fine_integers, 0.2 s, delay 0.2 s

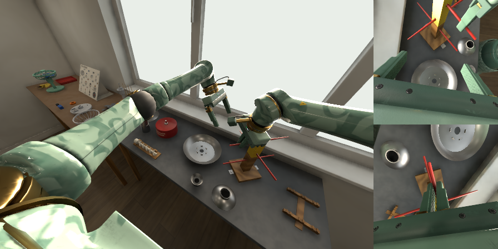R 534 2 1010, 15 15 -98, 77 61 21, 5. L 614 108 1055, -9 -55 -83, -98 21 -3, 110. Base. Camera 137 40 1394, 67 36 -65, 47 -88 0
53386,209,100990,13326,27540,3050,532,61391,10829,105463,16531,-20680,5452,11000,0,0,0

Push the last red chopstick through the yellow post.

53379,270,100979,13329,27537,3048,3033,61408,10828,105442,16532,-20680,5452,11000,4,2,0
